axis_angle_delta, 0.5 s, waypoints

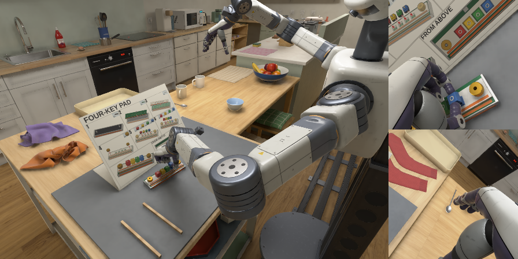R 616 -108 402, 0 0 -100, 100 0 0, 96, tips 15 -12 123, 21 106 124, 4 106 125, -13 107 122, -28 104 102. L 569 330 40, 0 0 -100, -98 22 0, 6, tips 18 -32 107, 18 -60 109, 6 -45 65, -10 -42 58, -22 -42 52. Base. Camera 99 828 633, 49 -70 -53, -83 -56 -3

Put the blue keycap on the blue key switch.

right position: 0.0 0.0 0.0
left position: 0.0 0.1 -0.4; rotation: 0.06 -0.08 1.00 0.9; gripper: 1.2; thumb: 0.0 0.5 0.1; index: 0.0 -0.5 0.0; middle: 0.0 0.0 0.0; ring: 0.0 0.2 0.1; little: 0.0 0.0 0.0
base: 0.0 0.1 0.0
